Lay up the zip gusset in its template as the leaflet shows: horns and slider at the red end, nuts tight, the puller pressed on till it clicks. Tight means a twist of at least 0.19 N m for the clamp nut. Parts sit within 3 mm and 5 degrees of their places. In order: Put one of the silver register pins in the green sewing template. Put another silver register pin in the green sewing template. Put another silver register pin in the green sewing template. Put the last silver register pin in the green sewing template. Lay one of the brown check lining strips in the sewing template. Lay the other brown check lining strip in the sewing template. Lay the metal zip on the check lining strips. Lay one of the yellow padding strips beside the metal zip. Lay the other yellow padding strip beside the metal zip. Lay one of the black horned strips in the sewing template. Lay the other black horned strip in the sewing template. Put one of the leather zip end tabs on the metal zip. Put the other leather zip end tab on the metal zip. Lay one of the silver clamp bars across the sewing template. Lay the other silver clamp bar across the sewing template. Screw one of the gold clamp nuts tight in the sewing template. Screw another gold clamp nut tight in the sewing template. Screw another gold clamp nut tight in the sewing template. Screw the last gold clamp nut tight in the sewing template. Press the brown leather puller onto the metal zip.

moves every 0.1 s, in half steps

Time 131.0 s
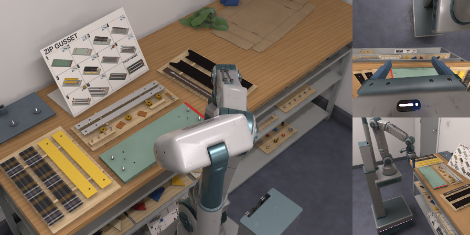C546 R531790510500600499430499429110e527700427

hold
B500500497
B500500489
B500500476
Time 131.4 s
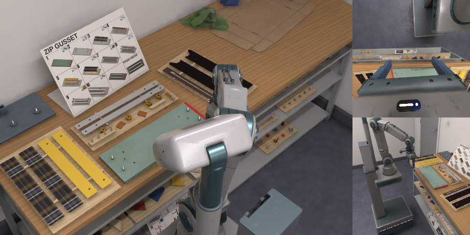C546 R532790509500600499428499430110e527700427

B500500464
R502500500 B500500454
B500500445
B500500437
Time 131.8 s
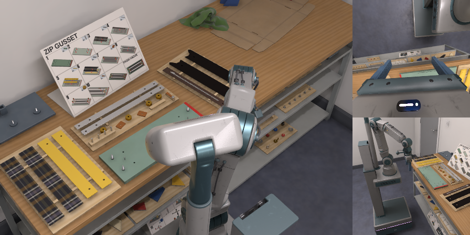C546 R543790508500600499420499439110e527699427

B500500431
B500500427
B500500423
B500500421
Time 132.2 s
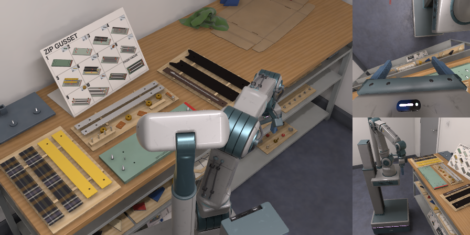C546 R563790501500600499408499461110e528699427

B500500421
B500500424
B500500427
B500500433
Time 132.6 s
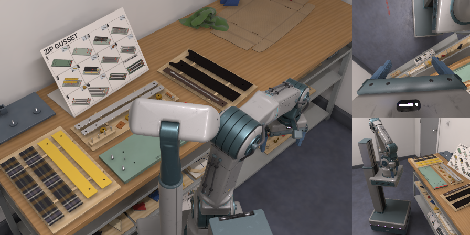C546 R580790490499600499402499483110e528699426

B500500439
B500500448
B500500458
B500500469
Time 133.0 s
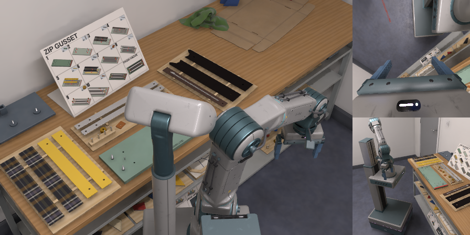C546 R588790482499600500400499496110e529699425

B500500479
B500500490
R498500501 B504500491
B513500480
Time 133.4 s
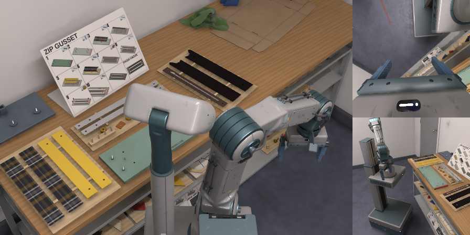C546 R591790480499600500400499502110e529700426

R500500502 B524499462
B533498447
R502500500 B538498438
B540498435
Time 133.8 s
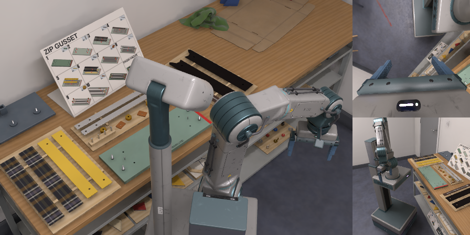C546 R599790483499600500401499515110e530700438

B539498437
B535498443
B528499455
B518499472
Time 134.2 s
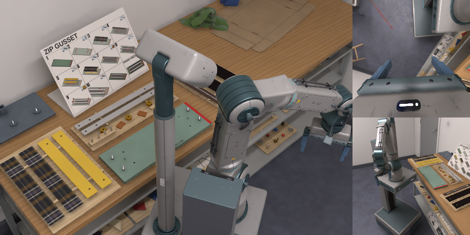C546 R610790484499600500406499533110e533700452

B507500489
R498500500
hold
hold
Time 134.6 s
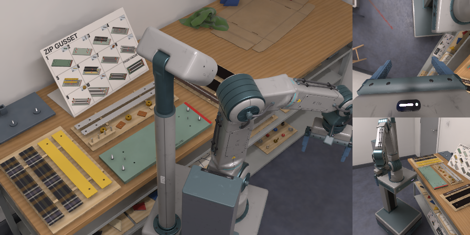C546 R611790484499600500406499534110e534700454

hold
hold
hold
Re503502488
Re508504477
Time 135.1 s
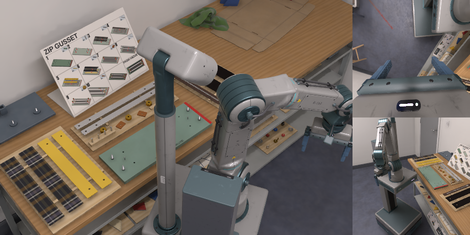C546 R611790484499600500406499534110e534700453

Re512506470
Re513506466
Re515508465
R500502500e518510463
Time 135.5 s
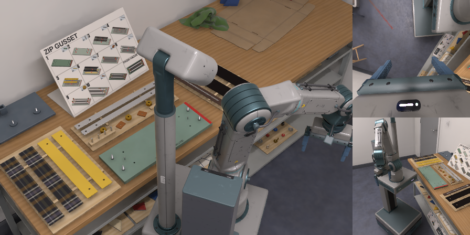C546 R611790484499600500406500534110e537701446

Re518512459
Re522514454
Re525518451
Re529520450
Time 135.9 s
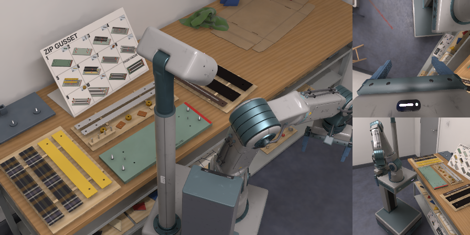C546 R611790484500600500406500534110e542704436

Re532524448
Re534526449
R500502500e536530447
Re540534448
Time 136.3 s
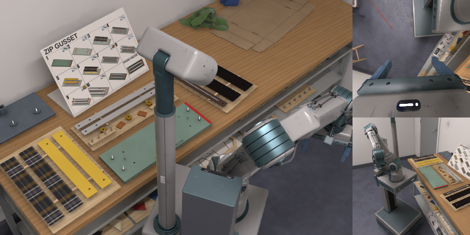C546 R610790484500600499406500534110e549710425

R500500502500500500460e541536451
R488494507500500500460e531534458
R470490513500498500460e519530464
R440492526500496500460e519532464
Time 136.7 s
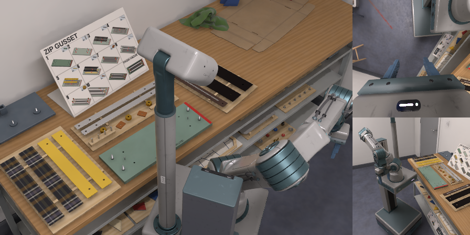C546 R607789486500600499406500533065e556717415

R414496538502494500460e518528468
R398500544501490502481e510514484
R389500546500488502500e500500500
R389500548500486500500e499492512
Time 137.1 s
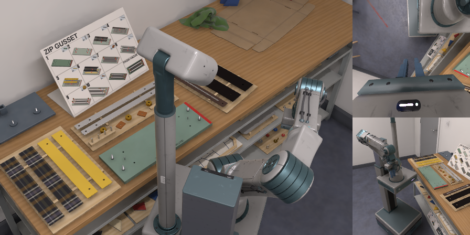C546 R589788493500600500404500528016e558721411

R389500548500484500500e503486519
R388500550501482502500e507482529
R386500550501480502500e511478538
R387500548500476502500e513472549
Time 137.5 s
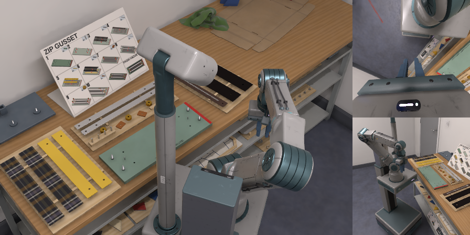C546 R565788503501600500401501516016e559717417

R387500548500474502500e510468558
R388500550501472502500
R388498550501472502500
R386498550501472504500
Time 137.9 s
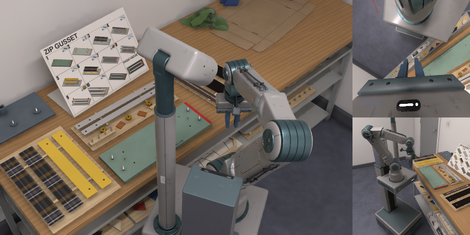C546 R538788514501600500400501494016e559709431

R386500552501472504500
R386500552501472502500e469466591
R386500550500470502500
R386500550500470502500
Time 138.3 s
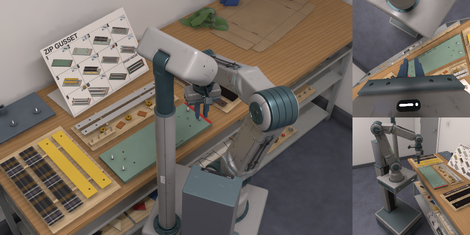C546 R516788523501600500403501476016e552702450

R386500550501472502500
R386502550501472502500
R386508550500474502500
R386526552500476502500
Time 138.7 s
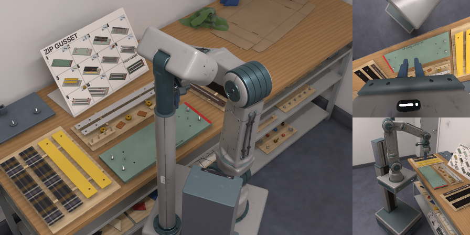C546 R492789533501600499410500456016e537698468

R386546552501476502500
R388566550502478500500
R386582550502482500500
R386590552501484502500
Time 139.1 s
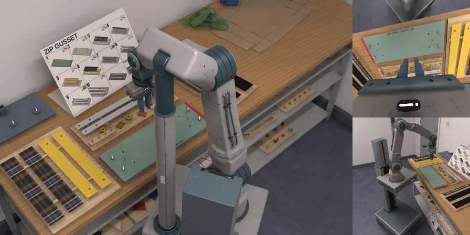C546 R465802545501600500419501441016e517702487

R388590552501488502500e393552580
R391586549501490502500e396560571
R398582544501492502500
R423562536501494502500
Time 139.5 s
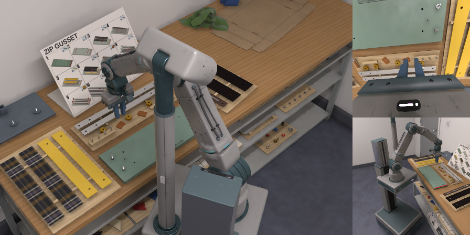C546 R441821554501600500424500435016e495714502

R450540525
R476520513
hold
R500500502
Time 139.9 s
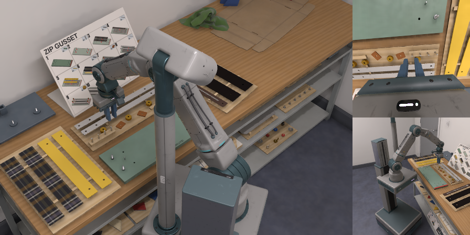C546 R434826557500600500425500434016e489720507

R500500502500498500500
hold
R500500500500500500500
hold
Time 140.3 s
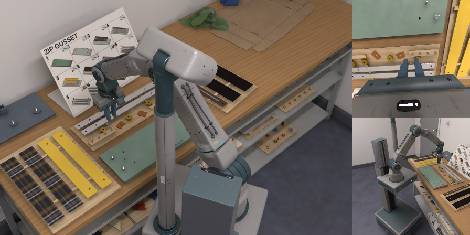C546 R434826558500600500426500433016e489720507

hold
hold
R495508503500502500500
R489518503500504500500
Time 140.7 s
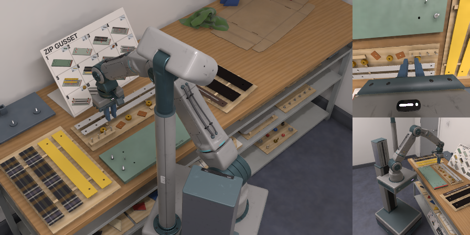C546 R434828558500600500425500434016e489720507

R491536504
R498550501
R502556500
R500552500
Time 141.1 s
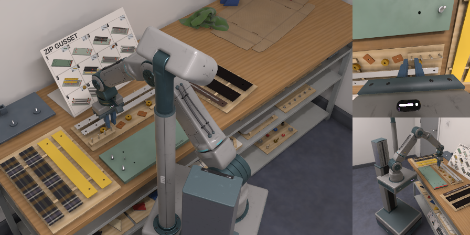C546 R433838558500600500424500434016e485725510

R498538500
R500524500
R500510500
hold
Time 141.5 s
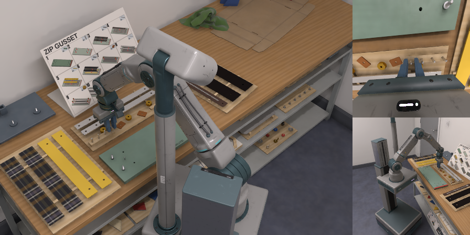C546 R433843558500600500424500434016e483727512

R500500500
R502500500500500500484
hold
hold
hold
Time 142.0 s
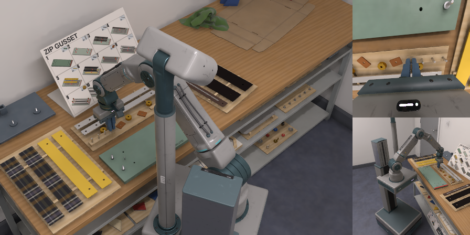C546 R433843558500600500424500434004e483727512

hold
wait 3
R500482500
R501464496
R510454484
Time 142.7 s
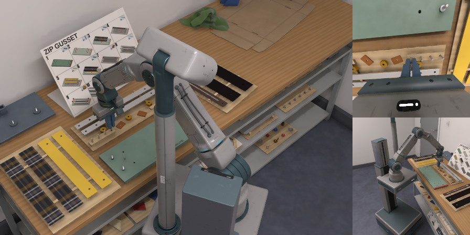C546 R433838558500600500424500434004e484725511

R521456466
R536470439
R551490414
R560500402
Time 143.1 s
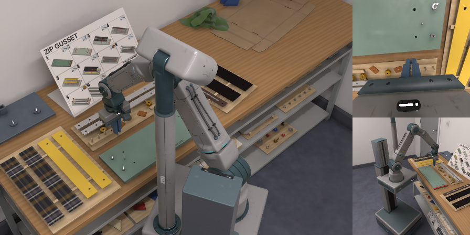C546 R442833543500600500424500435004e492716502

R561500396
R561500398
R556502407
R542512432
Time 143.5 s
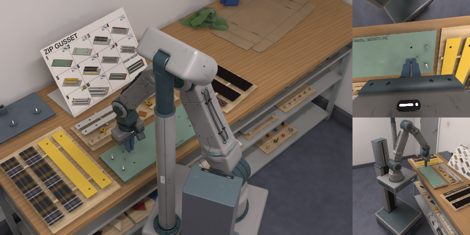C546 R455833522500600501424501435004e502707490

R525524459
R509530482
R501526494
R500516500
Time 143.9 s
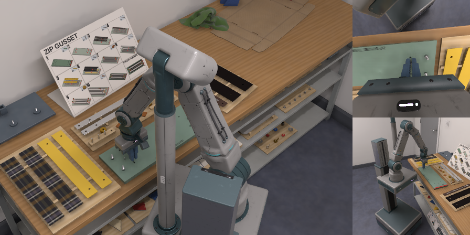C546 R457839518501600500424501435004e500708490

hold
R500500500500500502500
hold
hold
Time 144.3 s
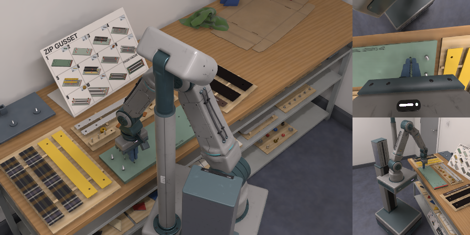C546 R457839518500600500424500435004e500708490

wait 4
R501500502
R503504503
R503508503
R502510500
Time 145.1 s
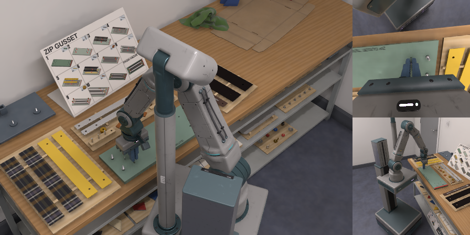C546 R458840519500600500424500435004e500708491

R500510500
R500510502
R500510502
R498510500
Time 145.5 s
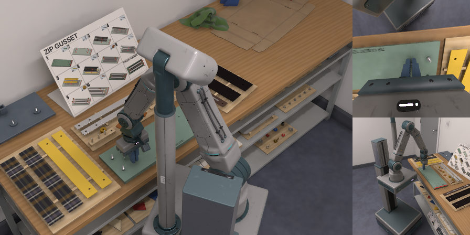C546 R458842519500600500424500435004e498709492

R498510500
R500510502
R500508502
R500500500
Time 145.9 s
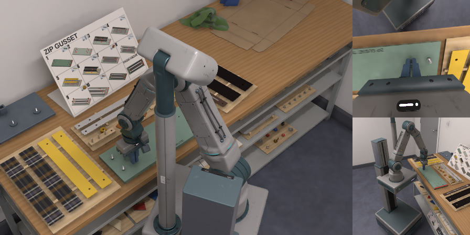C546 R458844519500600500424500435004e497710493

hold
hold
hold
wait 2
R500500502500500500514
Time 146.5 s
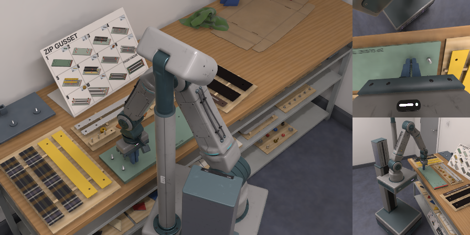C546 R458844519500600500424500435005e497710493

R500500502500500500508
R500500500
hold
hold
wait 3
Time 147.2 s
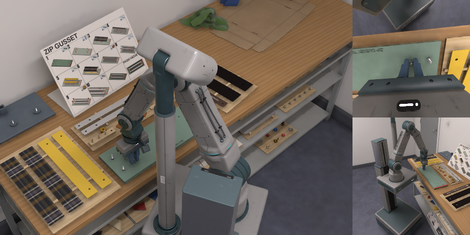C546 R457844519500600500424500435012e497710493

R500484500
R500466502500500500503
R491462512
R477470527
